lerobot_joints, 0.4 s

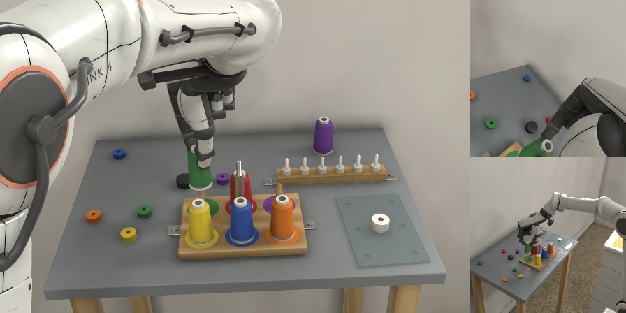R joints 20 14 95 21 56 -79, 672 -98 133, 2 1 -100, 90 43 2, 12, tips 21 43 176, 22 89 178, 10 63 89, -14 61 80, -31 60 72. Torso joints 342. Camera -87 -207 627, 83 6 -55, 4 -100 -5
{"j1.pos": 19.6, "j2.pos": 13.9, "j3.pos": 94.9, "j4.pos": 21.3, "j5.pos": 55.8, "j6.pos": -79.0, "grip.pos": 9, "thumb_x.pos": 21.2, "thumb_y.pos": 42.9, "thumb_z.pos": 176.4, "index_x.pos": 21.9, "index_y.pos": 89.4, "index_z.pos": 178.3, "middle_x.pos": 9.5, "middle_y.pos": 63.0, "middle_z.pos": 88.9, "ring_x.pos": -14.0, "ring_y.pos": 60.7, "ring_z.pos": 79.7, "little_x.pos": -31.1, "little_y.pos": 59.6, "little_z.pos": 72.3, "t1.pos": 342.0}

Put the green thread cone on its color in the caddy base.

{"j1.pos": 19.6, "j2.pos": 15.4, "j3.pos": 97.9, "j4.pos": 25.1, "j5.pos": 51.5, "j6.pos": -81.5, "grip.pos": 0, "thumb_x.pos": 23.6, "thumb_y.pos": 57.9, "thumb_z.pos": 172.4, "index_x.pos": 23.9, "index_y.pos": 74.9, "index_z.pos": 174.4, "middle_x.pos": 9.5, "middle_y.pos": 63.0, "middle_z.pos": 88.8, "ring_x.pos": -14.2, "ring_y.pos": 61.0, "ring_z.pos": 79.3, "little_x.pos": -30.6, "little_y.pos": 59.6, "little_z.pos": 72.5, "t1.pos": 342.0}
